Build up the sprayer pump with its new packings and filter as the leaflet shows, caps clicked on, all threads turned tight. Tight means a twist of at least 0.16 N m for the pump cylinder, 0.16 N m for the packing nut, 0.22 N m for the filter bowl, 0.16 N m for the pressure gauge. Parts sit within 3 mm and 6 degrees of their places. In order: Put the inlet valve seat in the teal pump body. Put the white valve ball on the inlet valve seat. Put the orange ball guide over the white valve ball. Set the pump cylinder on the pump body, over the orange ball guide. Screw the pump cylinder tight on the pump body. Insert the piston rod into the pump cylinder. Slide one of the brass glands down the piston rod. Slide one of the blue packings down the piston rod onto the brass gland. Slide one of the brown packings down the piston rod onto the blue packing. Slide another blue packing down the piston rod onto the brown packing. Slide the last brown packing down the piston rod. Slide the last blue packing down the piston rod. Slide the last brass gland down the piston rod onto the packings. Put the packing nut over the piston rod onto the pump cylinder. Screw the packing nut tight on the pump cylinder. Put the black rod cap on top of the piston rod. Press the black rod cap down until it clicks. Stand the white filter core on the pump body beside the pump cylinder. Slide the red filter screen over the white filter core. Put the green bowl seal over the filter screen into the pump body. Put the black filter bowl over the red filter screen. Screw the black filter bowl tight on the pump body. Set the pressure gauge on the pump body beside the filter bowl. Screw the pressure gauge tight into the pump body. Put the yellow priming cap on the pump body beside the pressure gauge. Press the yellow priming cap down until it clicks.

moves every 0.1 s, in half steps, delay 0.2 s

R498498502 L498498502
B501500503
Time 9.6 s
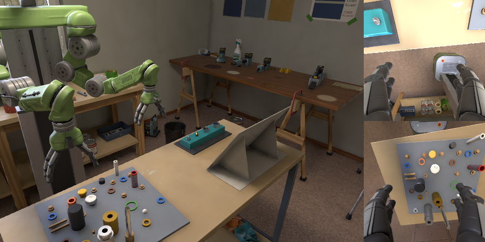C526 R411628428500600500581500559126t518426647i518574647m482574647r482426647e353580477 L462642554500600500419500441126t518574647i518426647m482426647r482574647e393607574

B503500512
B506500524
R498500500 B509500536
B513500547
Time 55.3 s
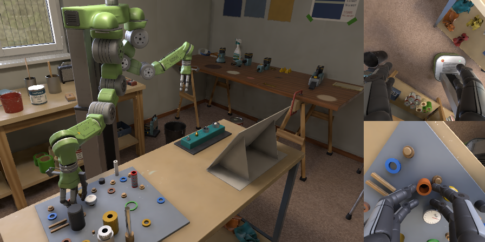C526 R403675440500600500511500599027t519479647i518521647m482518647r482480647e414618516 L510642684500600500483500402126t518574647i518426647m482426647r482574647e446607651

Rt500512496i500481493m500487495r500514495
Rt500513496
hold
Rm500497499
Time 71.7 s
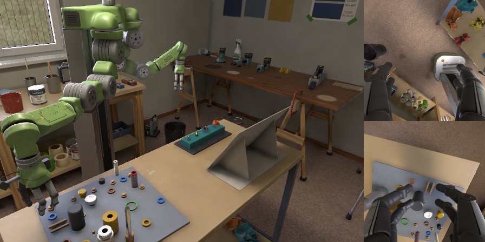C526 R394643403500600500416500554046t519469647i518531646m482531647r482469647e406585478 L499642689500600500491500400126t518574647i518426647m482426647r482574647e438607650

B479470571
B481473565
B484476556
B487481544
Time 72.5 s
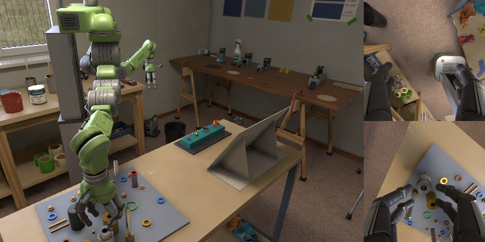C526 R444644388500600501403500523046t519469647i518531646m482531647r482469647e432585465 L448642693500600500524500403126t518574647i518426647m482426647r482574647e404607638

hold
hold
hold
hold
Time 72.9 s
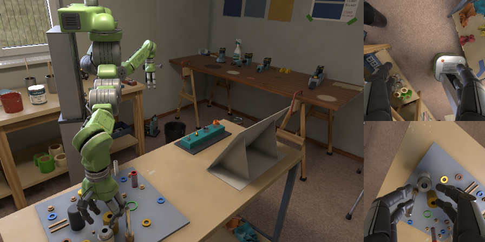C526 R445643390500600500403500523046t519469647i518531646m482531647r482469647e432585465 L448642695500600500525500403126t518574647i518426647m482426647r482574647e404607638

hold
hold
hold
hold
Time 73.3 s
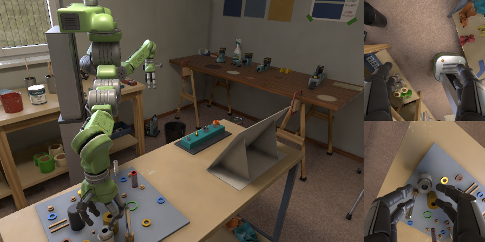C526 R445644389500600500403500523046t519469647i518531646m482531647r482469647e432585465 L448642694500600500524500403126t518574647i518426647m482426647r482574647e403607638

R500500498
R501502494
R498510496
R498520500
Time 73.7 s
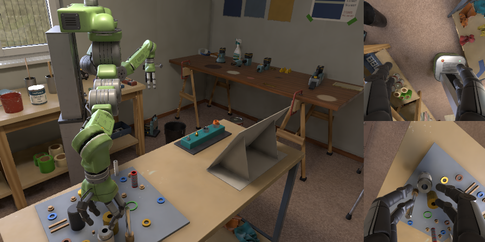C526 R445644389500600500403500523046t519469647i518531646m482531647r482469647e432585465 L448642694500600500525500403126t518574647i518426647m482426647r482574647e403607638

R498514502498498500500
hold
hold
hold
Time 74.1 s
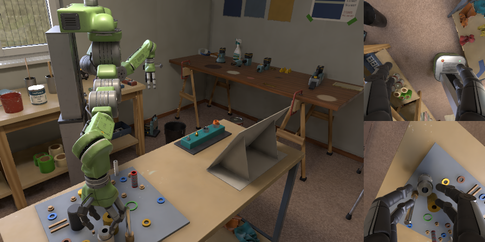C526 R445647388500600500402500522046t519469647i518531646m482531647r482469647e432586464 L448642694500600500525500403126t518574647i518426647m482426647r482574647e403607638

R498516504
R496534504
R496550504502502500500
R498554502
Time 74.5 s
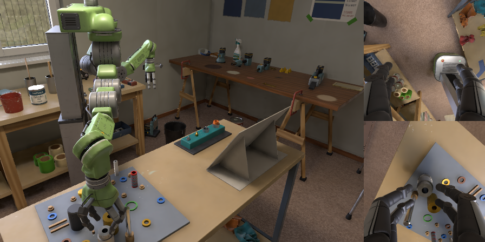C526 R445649388500600500402500522046t519469647i518531646m482531647r482469647e432587464 L448642694500600500525500403126t518574647i518426647m482426647r482574647e403607638

R498552502
R498546502
R498536502
R498526502
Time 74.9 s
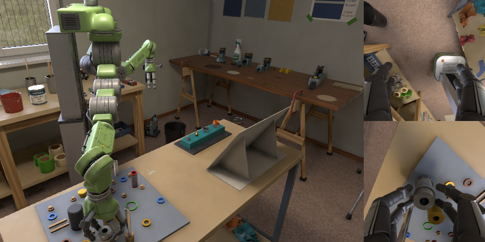C526 R445660388500600501403500523046t519469647i518531646m482531647r482469647e432592464 L448642694500600500525500403126t518574647i518426647m482426647r482574647e403607638

R500514502
hold
hold
hold
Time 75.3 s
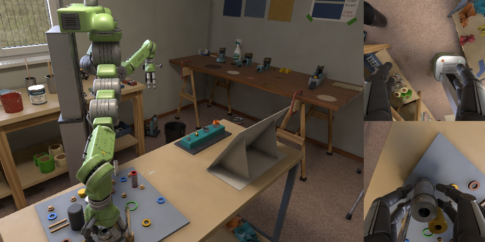C526 R445665388500600501403500523046t519469647i518531646m482531647r482469647e432594464 L448642694500600500525500403126t518574647i518426647m482426647r482574647e403607638

hold
hold
R498496502
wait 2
R498498502
hold
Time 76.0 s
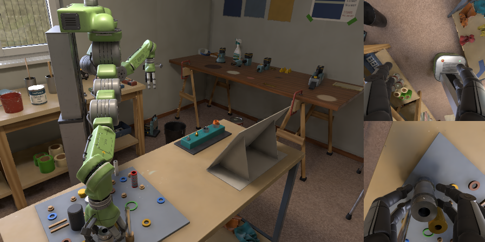C526 R445665388500600501403500523046t519469647i518531646m482531647r482469647e432594464 L448642694500600500525500403126t518574647i518426647m482426647r482574647e403607638

hold
Rt500506500i500495500m500494500r500506500
Rt500512500i500489500m500489500r500511500
Rt500512500i500488500m500488500r500512500
Rt500506500i500490500m500495500r500506500
Rt500502499i500499499r500502499
Rt500510496i500488495m500486495r500513495
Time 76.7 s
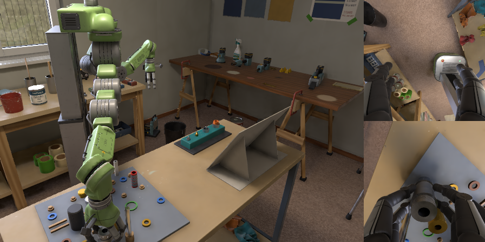C526 R445665388500600501403500523033t519476647i518525646m482524647r482476647e432594464 L448642694500600500525500403126t518574647i518426647m482426647r482574647e403607638

Rt500519492i500477490m500475489r500525489
Rt500524490i500469486m500468485r500532485
Ri500469486
Rt499523490
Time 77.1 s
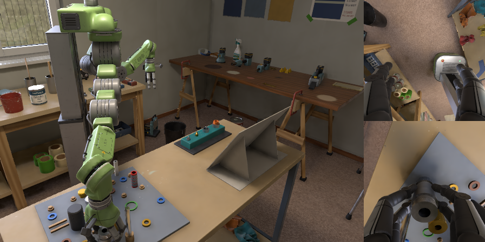C526 R445665389500600501403500523027t519479646i518522646m482521646r482479646e432594464 L448642694500600500525500403126t518574647i518426647m482426647r482574647e403607638

Rt499516493i500477491m500477490r500522491
Rt499516494i500478492m500478491r500521492
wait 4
R498482502
R498458502
R498422500t499517493i500476490m500476490r500523490
R498384502t499520492i500473489m500473488r500526488
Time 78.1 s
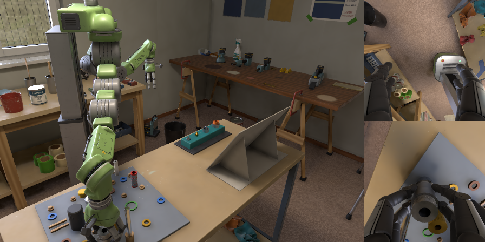C526 R445665389500600501403500523026t519479646i518522646m482521646r482480646e432594464 L448642694500600500525500403126t518574647i518426647m482426647r482574647e403607638

R502362504t499522490i500470486m500470486r500529486
R507356507t499523490i500469485m500469485r500530485e506442495
R525366514500496502500i500469486e516444495
R550376524500490502500r500530486
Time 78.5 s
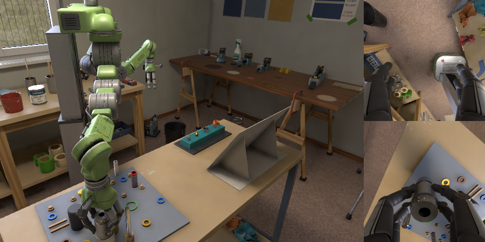C526 R445649388500600500403500523026t519479646i518522646m482521646r482480646e432586465 L448642694500600500525500403126t518574647i518426647m482426647r482574647e404607638

R575394539500480500500
R592416552500470500500
R603434563502464500500e548478530
R606448571502464500500
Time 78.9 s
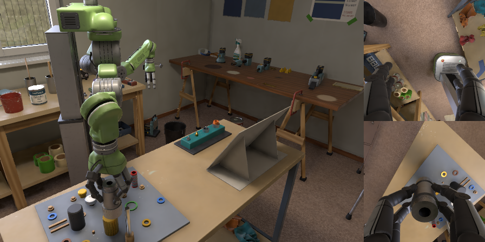C526 R454622393500600500401500516026t519480646i518522646m482521646r482481646e436576467 L448642694500600500525500403126t518574647i518426647m482426647r482574647e403607638

R606460577500464500500
R603468581500464500500
R601476585502464500500
R599482591502464498500e542498544
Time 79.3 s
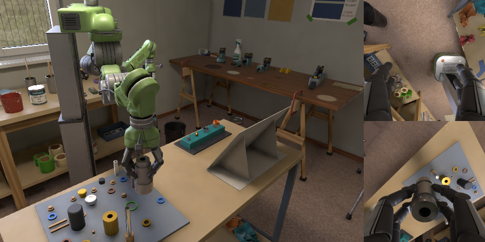C526 R476612407499600500400499491026t519480646i518522646m482521646r482481646e446572475 L448642694500600500524500403126t518574647i518426647m482426647r482574647e404607638

R594486594500464498500e538506545
R590490598500464498500
R588490600500466500500
R582496603502466500500
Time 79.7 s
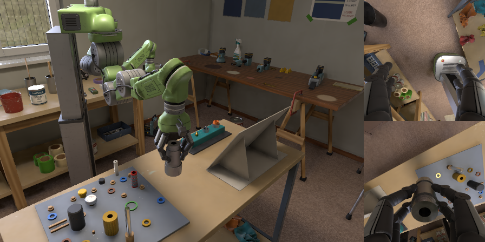C526 R497610425499600500406499465026t519480646i518522646m482521646r482481646e454572485 L448642694500600500524500403126t518574647i518426647m482426647r482574647e403607638

R577498607502466498500
R573500609502466498500
R571500610500466500500
R567502612500466500500
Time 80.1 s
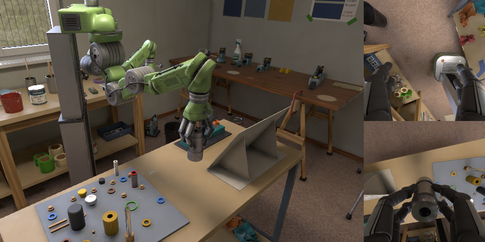C526 R515610446499600500418499443026t519480646i518522646m482521646r482481646e461573495 L448642694500600500525500403126t518574647i518426647m482426647r482574647e403607638

R560504616500466498500
R556506619502468498500
R552508621502468498500
R548510622500466500500
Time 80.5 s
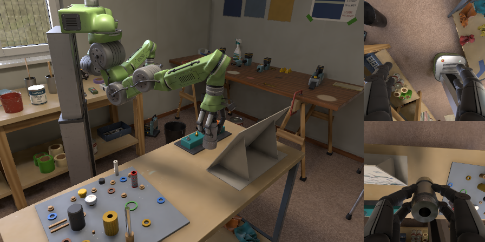C526 R528612466499600499432499427026t519480646i518522646m482521646r482481646e466574506 L448642694500600500525500403126t518574647i518426647m482426647r482574647e403607638

R542510622500466500500
R540510624502468498500
R533512625502468498500
R529514627500466500500
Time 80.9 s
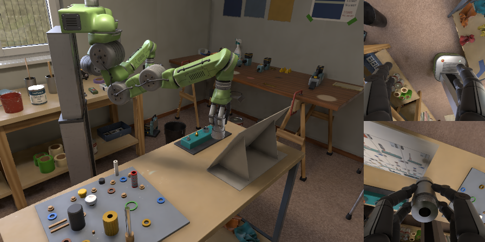C526 R541616495499600499455499411026t519480646i518522646m482521646r482481646e471577517 L448642694500600500525500403126t518574647i518426647m482426647r482574647e403607638

R525514627500466500500
R521516628502466498500
R515518628502466498500
R509518627502466498500
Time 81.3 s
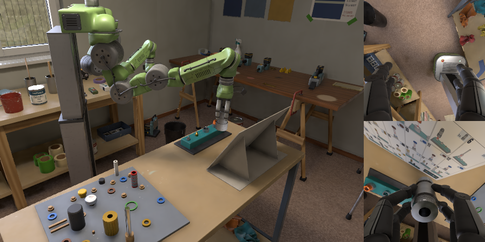C526 R548620521499600499478499403026t519480646i518521646m482521646r482481646e474579528 L448642694500600500525500403126t518574647i518426647m482426647r482574647e403607638

R505520627500464498500
R501522627500464498500
R495524628502464500500
R491524626502464498500
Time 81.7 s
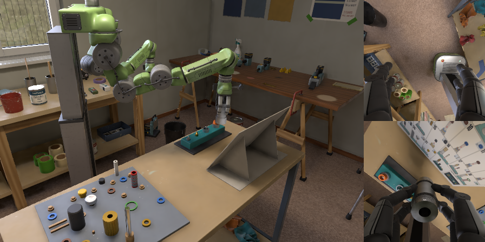C526 R551625545499600500499500400026t519480646i518521646m482521646r482481646e477583540 L448642694500600500525500403126t518574647i518426647m482426647r482574647e403607638

R488528619502464498500
R485528609502464498500
R485526587500472498500
R487520559
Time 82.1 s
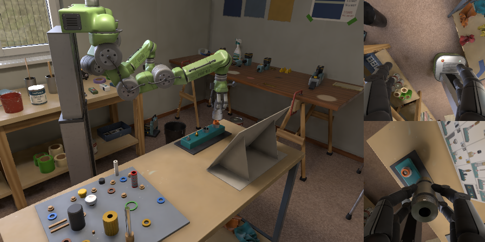C526 R550633575499600499529500404026t519480646i518521646m482521646r482481646e478586551 L448642694500600500525500403126t518574647i518426647m482426647r482574647e403607638

R491512531
R497502510502500500500
hold
hold
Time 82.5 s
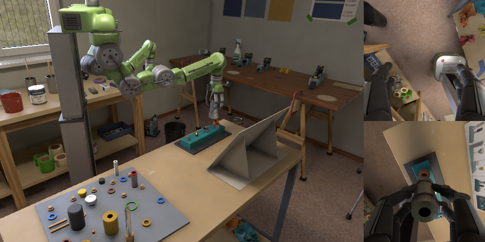C526 R547639589500600499541499409026t519480646i518521646m482521646r482481646e477588558 L448642695500600500525500403126t518574647i518426647m482426647r482574647e403607638

Ri501468485m501468485r501529487
hold
R496492498
R496492496
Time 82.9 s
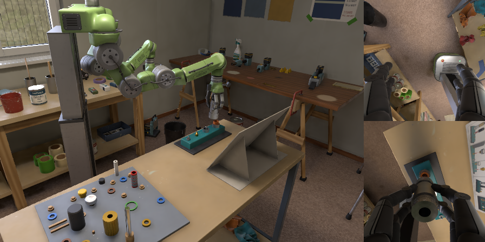C526 R548639589500600499541500409026t519480646i518521646m482521646r482480646e478588558 L448642694500600500525500403126t518574647i518426647m482426647r482574647e403607638

R496492496
R496492496
hold
hold
R510500505
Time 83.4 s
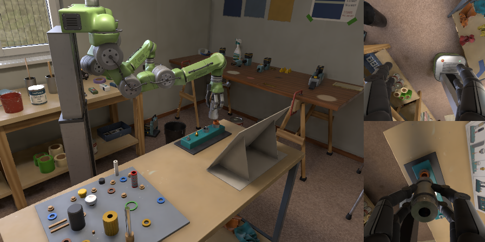C526 R547639589500600500541500409026t519480646i518521646m482520646r482480646e477588558 L448642694500600500525500403126t518574647i518426647m482426647r482574647e403607638

R521508510502500498500
R523514510
R518516506
R508516501
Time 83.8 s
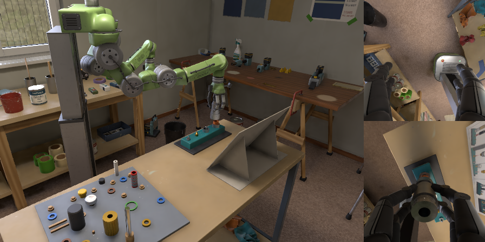C526 R550641590500600500541500409026t519480646i518521646m482520646r482480646e480588559 L448642694500600500525500403126t518574647i518426647m482426647r482574647e403607638

R500512500
R496508498
R496508498
R496512498
